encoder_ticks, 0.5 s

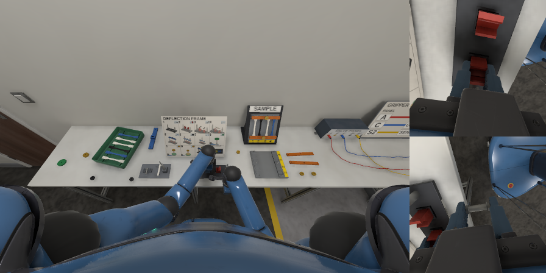R joints -21 -14 115 0 -101 111, 326 -120 84, 0 0 -100, -100 0 0, 38. L joints -32 14 77 0 -92 -58, 457 -19 51, 0 0 -100, -100 -1 0, 26. Torso joints 830. Base. Head 0 54. Camera 103 0 897, 59 0 -81, 0 -100 0
1808,1883,3360,2049,901,3312,38,1687,2212,2928,2050,1002,1389,26,830,0,0,2048,2049,2662

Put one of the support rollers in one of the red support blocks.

1808,1883,3361,2049,901,3312,0,1687,2211,2926,2050,1006,1389,42,830,0,0,2048,2049,2662
